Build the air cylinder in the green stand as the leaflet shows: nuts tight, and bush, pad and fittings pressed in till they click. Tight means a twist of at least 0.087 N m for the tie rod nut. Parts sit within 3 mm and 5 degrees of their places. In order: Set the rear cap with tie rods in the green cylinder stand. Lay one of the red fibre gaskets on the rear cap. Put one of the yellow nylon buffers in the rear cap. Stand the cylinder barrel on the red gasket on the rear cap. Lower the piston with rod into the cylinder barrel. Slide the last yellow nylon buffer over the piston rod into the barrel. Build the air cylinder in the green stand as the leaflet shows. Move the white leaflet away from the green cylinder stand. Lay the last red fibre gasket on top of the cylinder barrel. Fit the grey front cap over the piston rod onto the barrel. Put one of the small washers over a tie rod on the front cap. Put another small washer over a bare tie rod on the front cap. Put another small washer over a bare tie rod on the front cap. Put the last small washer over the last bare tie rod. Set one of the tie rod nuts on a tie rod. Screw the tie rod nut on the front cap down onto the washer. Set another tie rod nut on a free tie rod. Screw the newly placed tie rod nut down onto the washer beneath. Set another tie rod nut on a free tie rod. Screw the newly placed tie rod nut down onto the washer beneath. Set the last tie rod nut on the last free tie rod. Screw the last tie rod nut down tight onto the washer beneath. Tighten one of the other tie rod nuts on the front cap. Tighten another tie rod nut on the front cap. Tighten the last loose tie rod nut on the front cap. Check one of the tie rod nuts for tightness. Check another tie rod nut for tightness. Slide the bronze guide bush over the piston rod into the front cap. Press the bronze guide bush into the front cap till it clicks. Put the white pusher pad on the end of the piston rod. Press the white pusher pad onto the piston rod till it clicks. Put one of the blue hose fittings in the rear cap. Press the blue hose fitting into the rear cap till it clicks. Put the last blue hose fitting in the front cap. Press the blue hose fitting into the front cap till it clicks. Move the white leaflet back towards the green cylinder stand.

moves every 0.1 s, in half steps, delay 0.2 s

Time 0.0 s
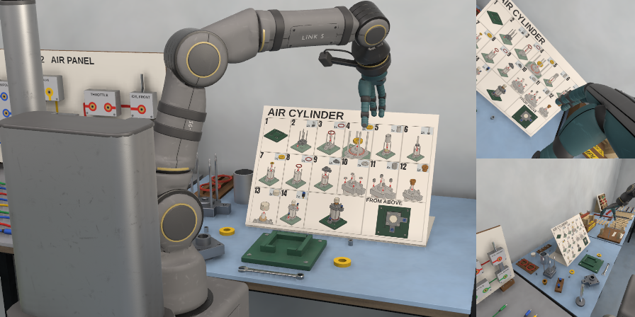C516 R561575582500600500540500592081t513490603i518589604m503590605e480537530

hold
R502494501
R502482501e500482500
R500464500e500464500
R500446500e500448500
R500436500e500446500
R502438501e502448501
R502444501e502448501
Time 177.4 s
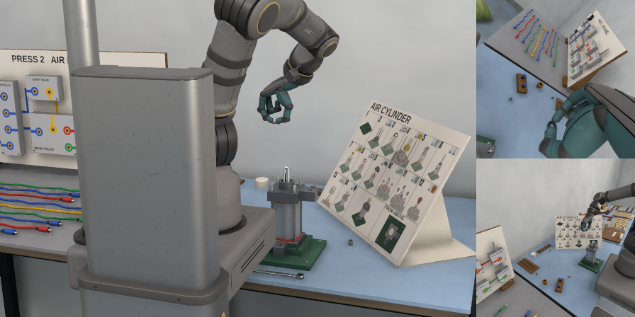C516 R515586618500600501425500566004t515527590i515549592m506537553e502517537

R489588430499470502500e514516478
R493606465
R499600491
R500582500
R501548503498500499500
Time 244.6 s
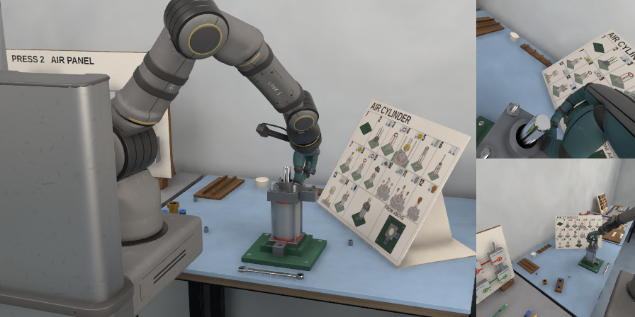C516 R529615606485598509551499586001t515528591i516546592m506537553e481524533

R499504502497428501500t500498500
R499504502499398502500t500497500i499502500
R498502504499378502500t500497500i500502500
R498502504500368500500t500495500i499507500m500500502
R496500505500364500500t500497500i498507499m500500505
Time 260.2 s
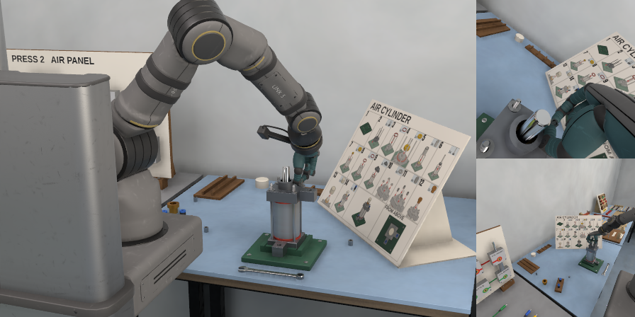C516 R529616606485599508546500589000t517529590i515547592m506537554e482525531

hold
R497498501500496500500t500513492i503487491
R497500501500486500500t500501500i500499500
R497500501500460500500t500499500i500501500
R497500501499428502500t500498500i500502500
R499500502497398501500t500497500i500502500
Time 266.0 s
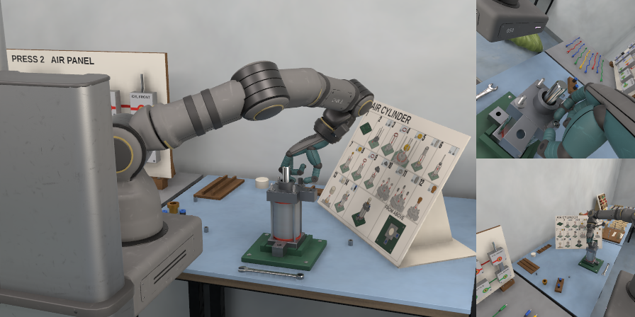C516 R528616606495599484405500532007t515525591i515554592m505536562e506555551

R500500500500498500500t500504500i501495500
R500500500500496500500i501495500
R499500502500494500500t499498500i500495500e504510502
R499500502500494500500i500495500
Rt500498499i500499499
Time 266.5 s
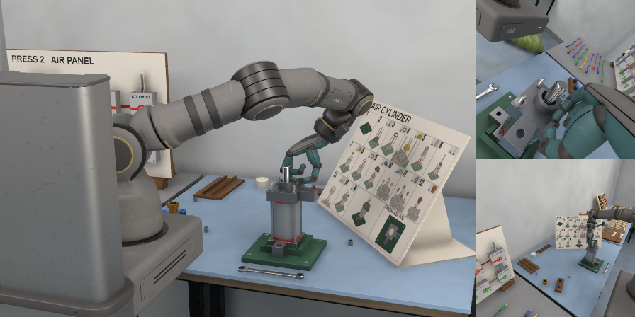C516 R528616606495599484405500531003t515528591i516550592m505536562e506555551

R500498500500500500500t501510495i502491494m500500499
R502500501500510500500t503520488i504483486m500500497
R502498501500526500500t503522487i504481485
R503498499500562500500m500500497
R503498497500596500500t503522486i505479483m500500497
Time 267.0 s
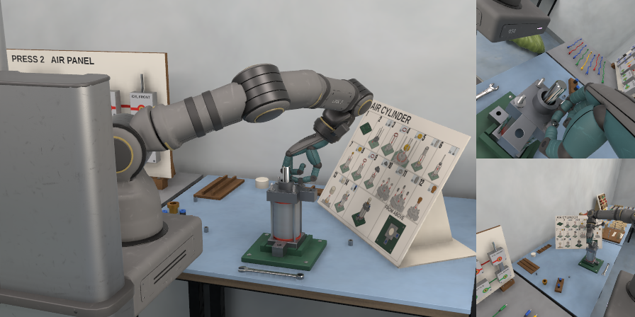C516 R528616607495599484405500531001t515528590i516547591m505536560e506556551

R504500495500624500500t502523484i505477481
R502500494500634500500t502524483i506476480m500500497
R502502494500640500500t502524482i506477480
R501502494502640501500m500500497
R501502494502634501500
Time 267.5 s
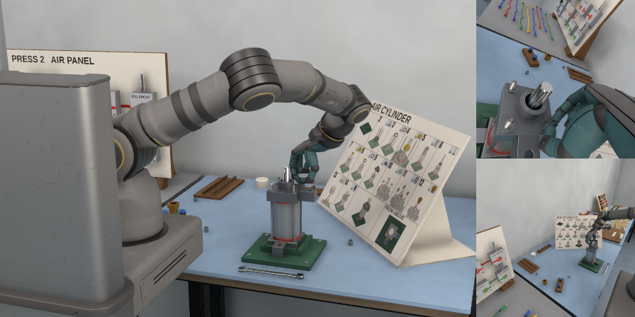C516 R529616607485599491453501588000t516529591i515547592m505536556e502547536

R498500495502622501500
R497500497500598500500
R496500498500570500500i506477479m500501499
R497500501500540500500
hold
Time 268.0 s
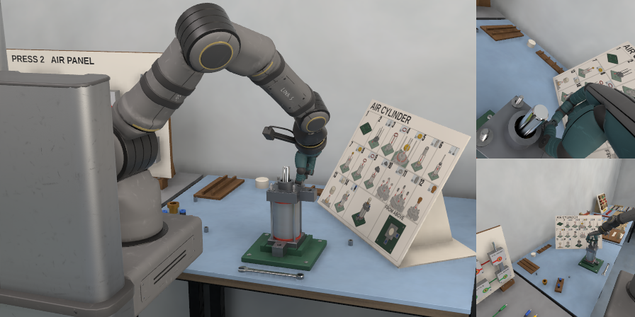C516 R529616606484599506534500594000t517529591i515547592m505536554e485529529

hold
hold
R497500503500496500500t501519488i505481485
R497500503500488500500t500507496i502492496
R497500501497460501500t500499500i500501500
R499502502497428501500t500498500
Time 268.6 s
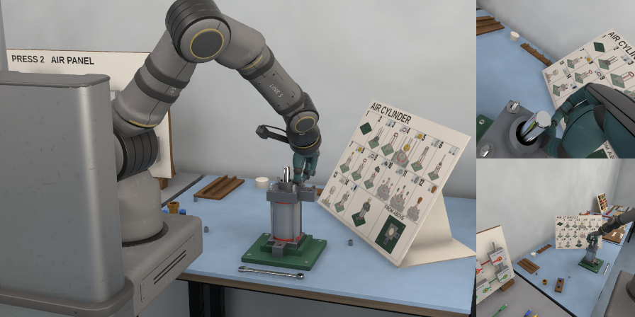C516 R529616606486599509550499587000t517529591i515547592m505537553e481525531

R498502504497396501500t500498500i499502500
R498502504500378500500t500497500i499502500
R498500504500368500500t500495500i499506499m500500501
R496500505500364500500t499496500m500499505
R496500505497364501500t499499500m500499506e567586583
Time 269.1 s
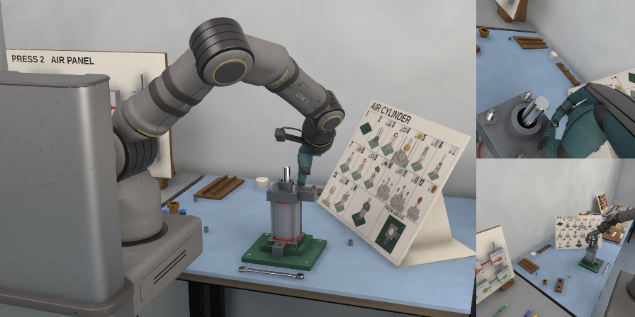C516 R529616606483599499498500600004t516527591i515550593m505537553e493537528

R494500504497368501500i500501500m500499506
R497498503497386501500t499502500m500500505
R495498502499410502500t499501500i500499500
R497498501500444500500
R497498501
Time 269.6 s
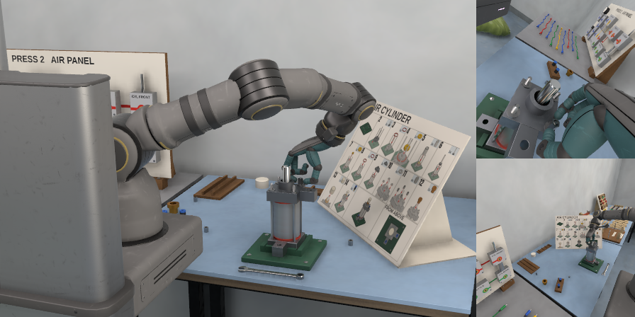C516 R528616606490599486421500561009t516524591i515554592m505536559e506554544

Rm500500501
hold
hold
R500500500498498499500t500502500i500497500
R500500500498496499500t500504500i501495500
R500500500500492500500
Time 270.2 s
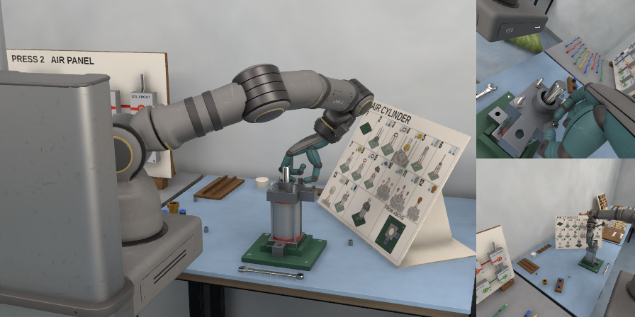C516 R528616607495599484405500532007t515525591i515554592m505536562e506556550

Rt500503500i501495500
Rt500497500i500495500
R497500501500502500500t500502498i500495498
R500500500500510500500t502514492i503487491m500500498
R502500501500526500500t503523484i505481483m500500497
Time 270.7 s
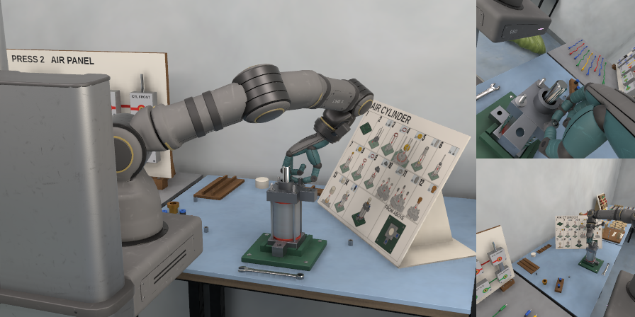C516 R528616606495599484404500529003t515527591i515549592m505536562e506556551

R503498499500560500500t504524483i505480482
R503498497500596500500t503524484i505479483m500500497
R504500495500624500500t503526482i506477481m500500497
R502500494500636500500e452434394
R502500494500640500500i506477480m500500497
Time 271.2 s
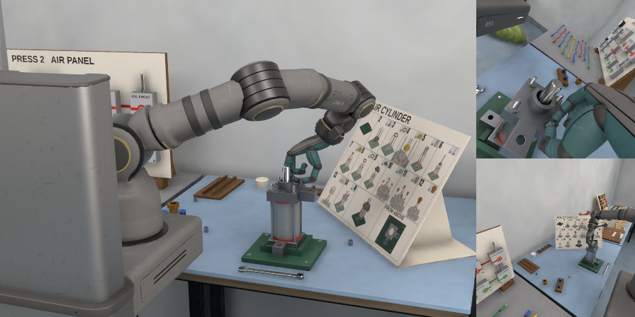C516 R528616607491599486416500555001t516528590i516547591m505536559e505553544

R501502494502640501500
R500500496502634501500
R498500495502622501500t502524481m500500498
R496500498500598500500
R497500501500570500500
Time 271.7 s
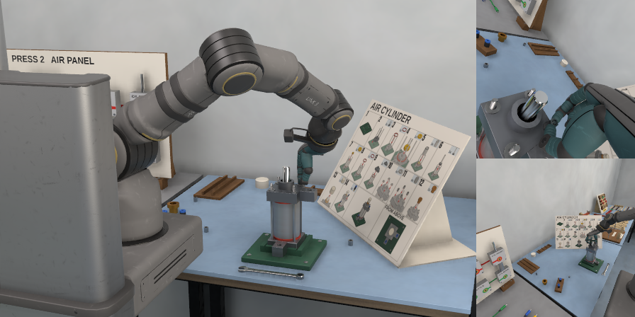C516 R529616606483599501502500600000t516530591i515548592m505536555e492537527

R497500501500540500500i506476479m500501499
hold
hold
hold
R497500503499496502500t501519487i505481485
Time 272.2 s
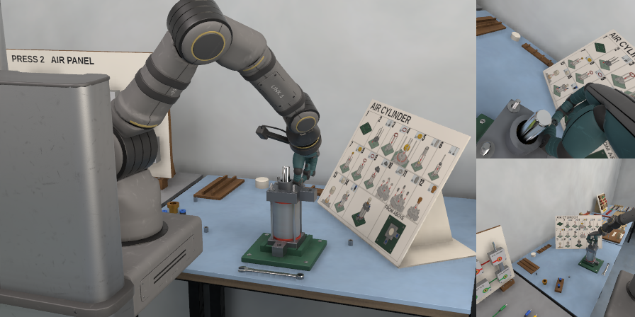C516 R529616606486599509550499587000t516530591i515548592m505537553e482526530

R497500501499488502500t500507496i501492496
R499500502497460501500t500499500i500501500
R499502502498428499500t500498500
R498502504498396499500t500498500i500502500
R498502504500378500500t500497500i500502500
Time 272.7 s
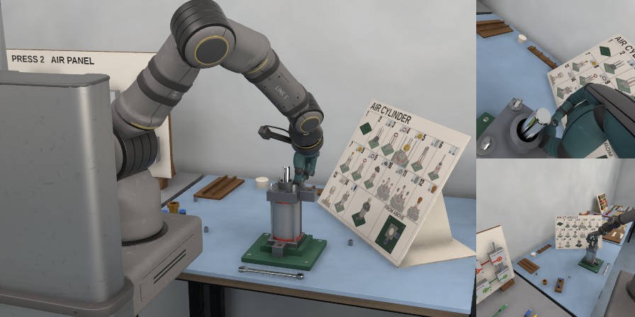C516 R529616606484599507539500592001t517529591i515548592m505537553e483527529

R498500506500368500500t500495500i500505500m500500501
R496498505500364500500t499497500i499505499m500499505
R496498505499364502500i500503499m500500505
R494498504497368501500m500500505
R497500503497386501500t499501500m500500505
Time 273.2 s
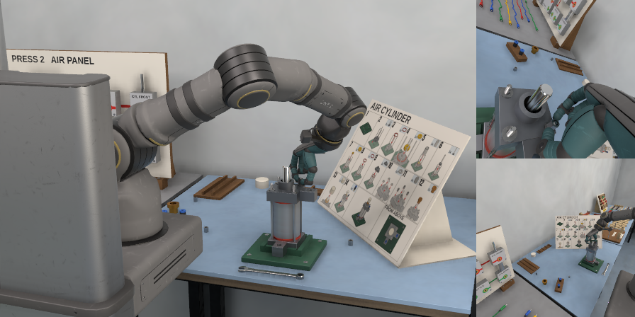C516 R528616606486599492450500587008t516524591i515554592m505537556e500545532

R495498502498410499500
R497498501498444499500
hold
hold
hold
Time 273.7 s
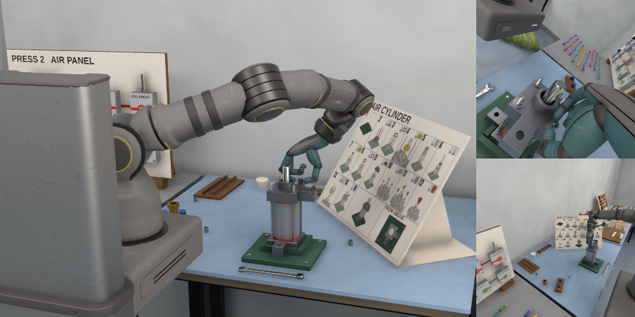C516 R528616606495599484406500533008t515525591i515554592m505536562e506555550

R500500500500498500500t500502500i500497500
R500500500500496500500t499504500i500495500
R500500500500494500500
R499500502500494500500i501495500
R497500501t500497499i501495500
R497500501500500500500t501503498i501496498
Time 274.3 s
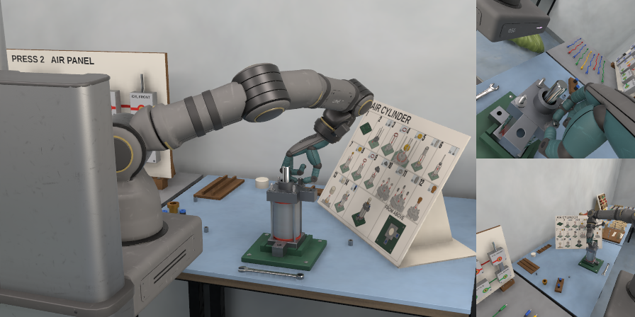C516 R528616606495599484405501530003t514528591i515550592m505537562e506556551

R500500500500512500500t502514491i502488491m500500498
R502500501500528500500t503523485i504482485m500500497
R503498499500562500500t503519489i503485489e495486446
R503498497500594500500t503519488i503483487m500500497
R503500497500622500500t503520486i504482486m500500497
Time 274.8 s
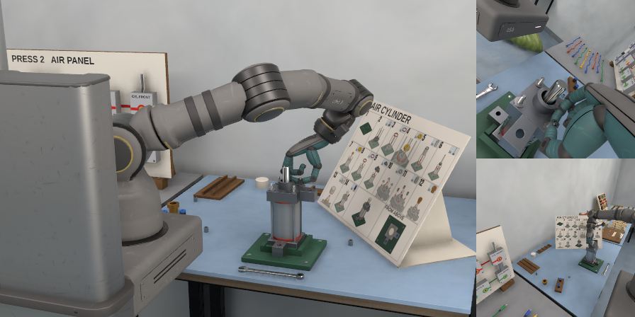C516 R528616606495599484406500534001t515528590i517548591m505537560e506555550

R502500494500634500500t502522484i505480484
R502500494502640501500t502523483i505479483m500500497
R501500494502640501500
R501500494502634501500i505479482m500500498
R500500496500622500500m500500498
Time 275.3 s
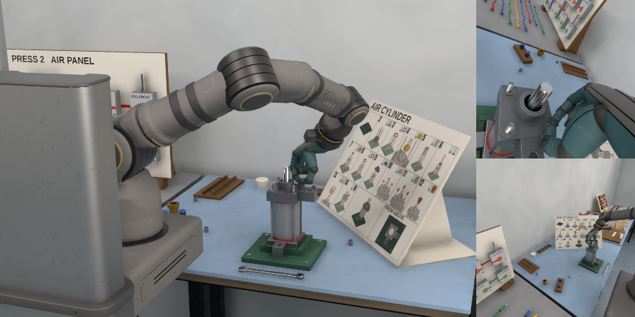C516 R529616606484599493462501593000t516529590i515548591m506537556e499545531

R499500497500598500500
R498498499500570500500
R497498501500540500500m500501499
hold
hold
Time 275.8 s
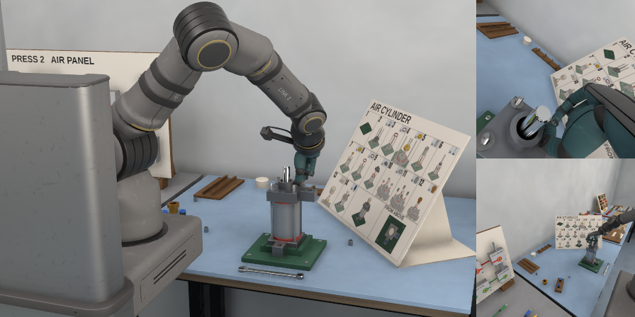C516 R529616606485599508543500590000t517530590i516548591m506537553e484528529

hold
R499500502500496500500t501518488i504483487
R500500500500488500500t500507496i501493496
R500500500500460500500t500499500i500501500
R499500502498430499500t500498500
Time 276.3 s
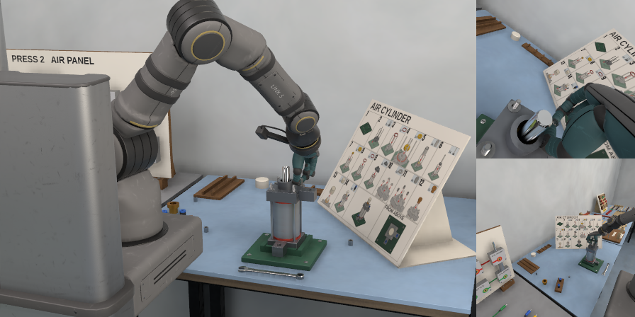C516 R529616606485599509550500587000t517530590i516548591m506538553e482526530

R499500502498398499500t500497500i500502500
R498500504498378499500t500497500i500502500
R498500504499368502500t500496500i500504500
R496500505499364502500
R496500505499364502500m500499502
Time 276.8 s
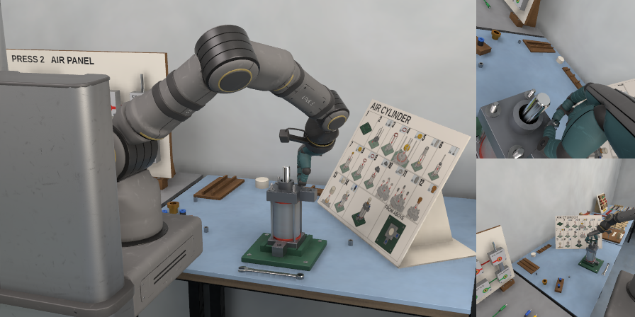C516 R529616606484599500499500600005t517527590i515550592m506538553e493537527

R494500504498366499500t499500500m500500505
R497498503498384499500m500500505
R497498503497410501500t498501500i499500500m500500505e517538577
R497498501497446501500m500500505
Rm500499504
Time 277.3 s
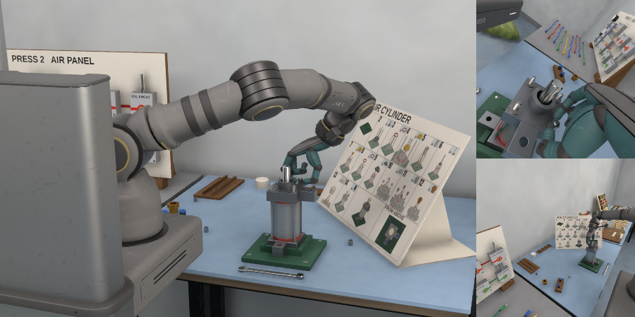C516 R528616606493599485412500548008t516525590i515554592m506537557e506553544

hold
hold
R499498502500498500500t500502500i500497500
R499500502500494500500t500504500i501495500
R499500502500492500500i501495500
R500500500t500498500i501495500
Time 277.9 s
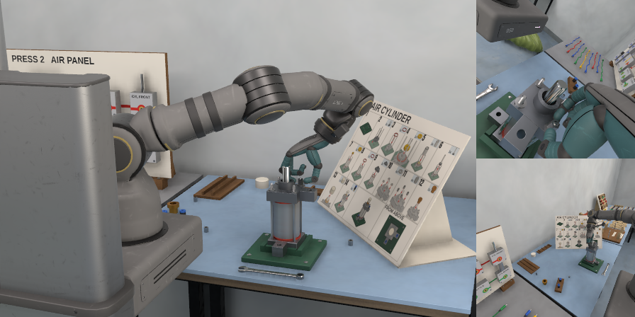C516 R528616606495598483405500532007t515525590i515553592m506536562e507556550

Ri500495500
R500498500500502500500t501503498i501495497
R500498500500510500500t502514493i503487491m500500498
R502500501500526500500t503522487i505481484m500500497
R503500499500560500500t503523485i505480482
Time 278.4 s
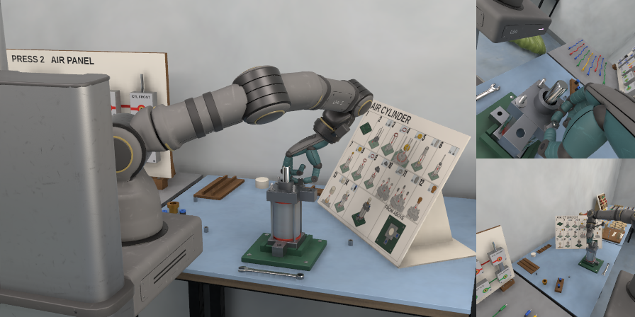C516 R528616606495598483404500529003t515526590i515547592m506536562e507557551

R503500497501596498500m500500497
R504500495500624500500t502523484i506479481m500500497e469448395
R502500494500636500500
R502500494502640501500m500500497
R501500494502640501500
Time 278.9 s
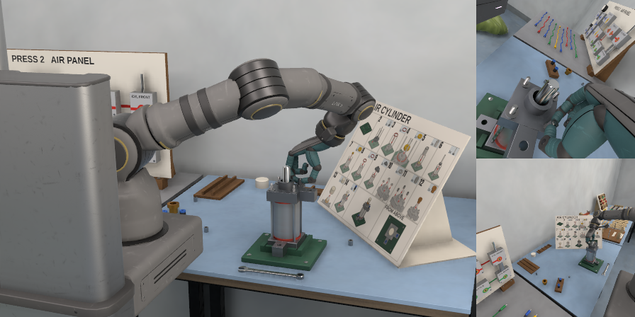C516 R528616607489599487428501570000t516529590i515547592m506536558e504551540

R501500494502634501500
R500500496500624500500i506478480m500501498
R499500497500598500500
R498500499500570500500
R498500499500540500500
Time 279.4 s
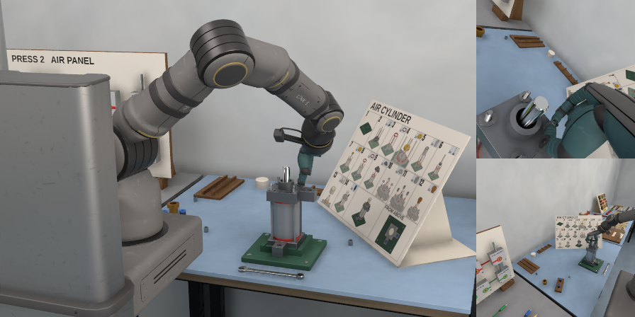C516 R529616606483599503520500598000t516529590i515547592m506537554e489533527

hold
hold
hold
R497500501500496500500t500518488i504482486
R497500501500488500500t500507497i501493496
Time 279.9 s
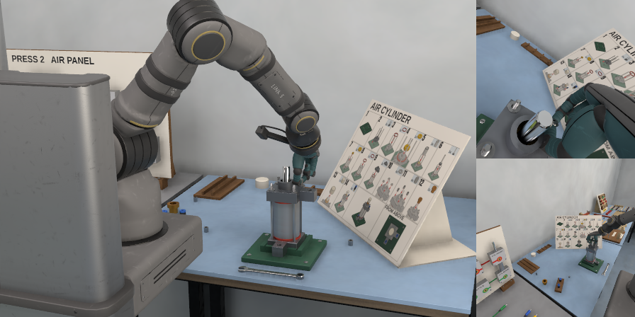C516 R529616606486599509550500586000t516529590i515547592m506537553e482526530

R499500502500460500500t500499500i500501500
R499500502500428500500t500498500
R499500502500396500500t500497500i500502500
R499502502498378499500t500497500i500502500
R498502504497368501500t500496500i500505499m500500501
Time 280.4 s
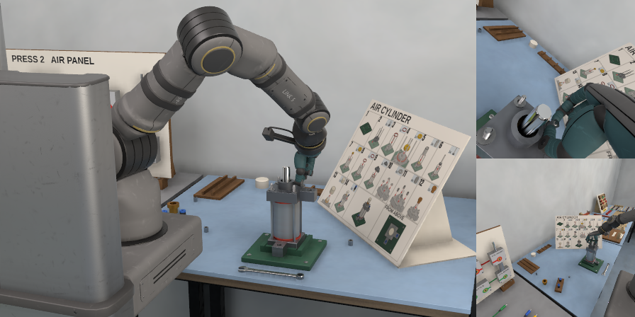C516 R528616606484599505526500597003t516528590i515549592m506537553e486530527

R496500505497364501500t499498500i499505499m500499505
R496498505499364502500m500500505
R494498504499368502500i500501500m500500505
R495498502497386501500m500500505e531554594
R497500503498410499500i500499500
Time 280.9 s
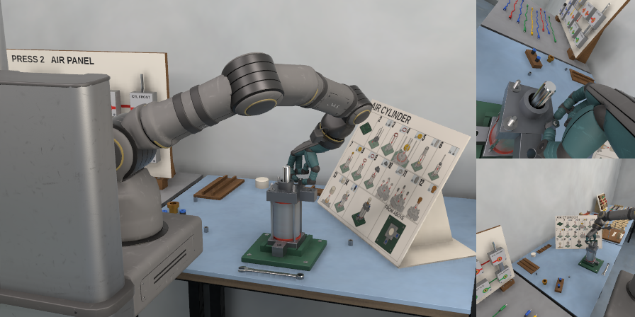C516 R528616606487599490441500581008t516525590i515554592m506537557e503549535

R497498501498444499500
Rt499501500
hold
hold
R499500502500498500500t500502500i500497500
